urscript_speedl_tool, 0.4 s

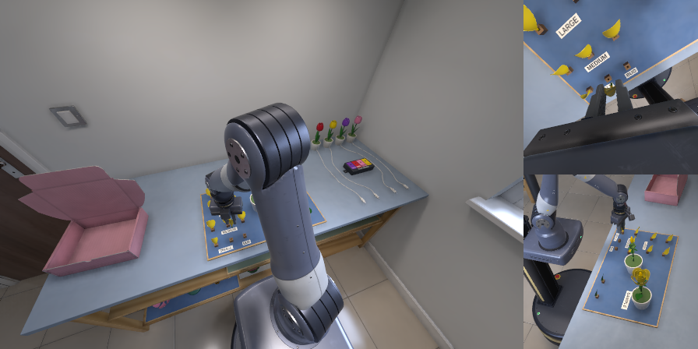R -122 623 364, 5 100 -4, 100 -5 3, 19. Base. Camera 751, 0 70 71, 100 0 0

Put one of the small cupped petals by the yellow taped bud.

speedl(in_tool([0.101, 0.074, -0.203, -0.09, 0.12, 1.19]), a=5)
rq_move(218)
set_base([0.000, 0.000, 0.000])
